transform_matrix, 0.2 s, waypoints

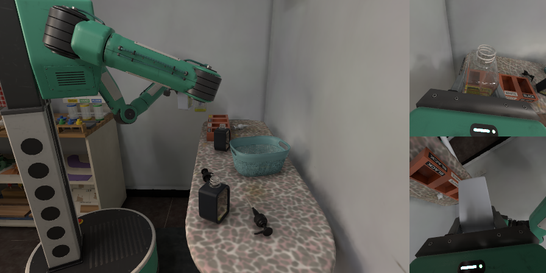R 537 118 936, 51 50 -70, -70 71 -1, 56. L 701 301 915, 82 -40 -40, -44 -90 0, 50. Base. Camera 129 -1063 1170, 37 86 -35, 92 -40 -1
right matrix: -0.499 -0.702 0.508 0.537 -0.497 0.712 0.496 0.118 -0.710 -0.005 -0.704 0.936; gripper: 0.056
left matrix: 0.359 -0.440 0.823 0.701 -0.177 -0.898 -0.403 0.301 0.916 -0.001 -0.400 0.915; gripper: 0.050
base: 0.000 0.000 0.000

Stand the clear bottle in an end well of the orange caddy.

right matrix: -0.498 -0.703 0.508 0.536 -0.497 0.712 0.497 0.118 -0.711 -0.005 -0.704 0.937; gripper: 0.050
left matrix: 0.358 -0.440 0.823 0.701 -0.177 -0.898 -0.403 0.301 0.917 -0.001 -0.400 0.916; gripper: 0.047
